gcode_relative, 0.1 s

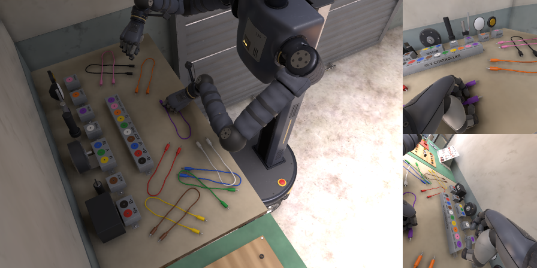R 507 -250 219, 29 12 -95, 60 75 28, 12, tips 17 28 106, 17 66 108, 6 44 75, -10 40 66, -21 39 60. L 401 -140 -4, 2 -44 -90, -100 -4 0, 11, tips 18 -28 106, 18 -66 107, 6 -44 74, -10 -40 66, -21 -39 60. Base. Camera 736 825 1214, -25 -51 -82, -90 44 0

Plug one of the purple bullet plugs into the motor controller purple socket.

T2 G91 G1 X-0.1 Y0.6 Z-1.5 A0.0 B0.0 C0.0 S11.6
